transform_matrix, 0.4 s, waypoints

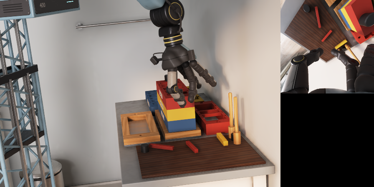R 698 -119 182, 15 0 -99, 35 94 5, 24, tips 0 -25 176, 30 122 159, 0 23 178, -30 125 157. Base. Camera 1041 -1423 537, -35 91 -24, 94 33 -9
matrix: -0.924 0.349 0.154 0.698 0.353 0.936 -0.004 -0.119 -0.145 0.051 -0.988 0.182; gripper: 0.024; thumb: 0.000 -0.025 0.176; index: 0.030 0.122 0.159; middle: 0.000 0.023 0.178; ring: -0.030 0.125 0.157
base: 0.000 0.000 0.000

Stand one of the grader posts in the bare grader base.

matrix: -0.978 -0.141 0.157 0.750 -0.129 0.988 0.084 -0.098 -0.167 0.062 -0.984 0.199; index: 0.030 0.126 0.155
